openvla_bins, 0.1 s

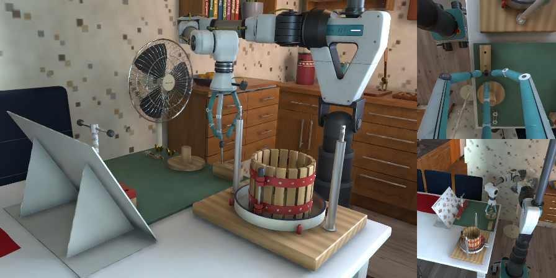R 43 -15 1217, -2 96 27, -96 6 -28, 29, tips 0 -21 199, 18 10 199, -18 11 200. Base. Camera 1234, 2 -96 -28

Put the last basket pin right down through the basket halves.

128 133 129 128 128 128 43 128 128 128 128 128 128 128 128 128 128 128 128
